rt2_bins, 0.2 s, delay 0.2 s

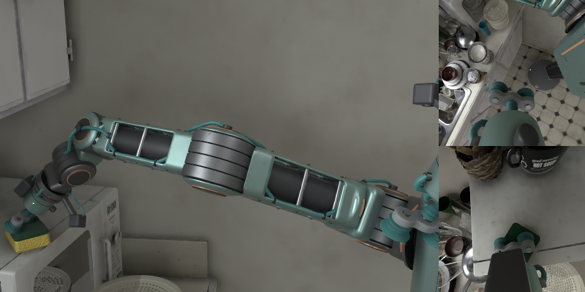R 570 -741 319, 44 -55 -71, -78 -62 0, 40. L 384 -14 510, -1 -44 -90, -82 52 -24, 40. Camera 862 237 750, -61 -74 -28, -77 64 0

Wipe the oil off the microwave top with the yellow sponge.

0 110 124 128 131 129 125 0 128 128 128 128 128 128 0
